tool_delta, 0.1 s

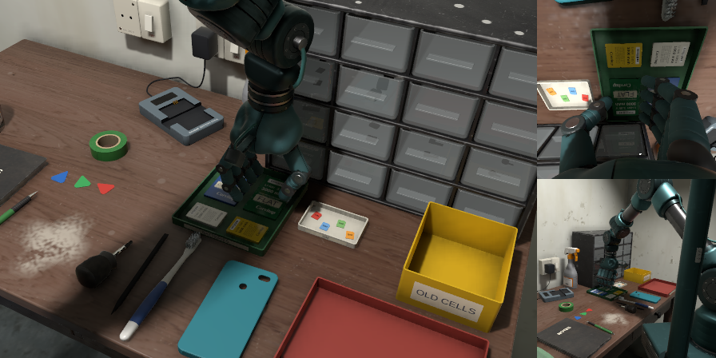R 8 556 645, -2 100 1, -90 -2 43, 43, tips 0 -32 144, 35 29 147, 12 29 147, -12 29 146, -35 29 147. Camera 598, 1 65 76, 100 -2 0

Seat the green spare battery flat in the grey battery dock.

R500500503t500500500i500500500m500500500r500500500l500500500
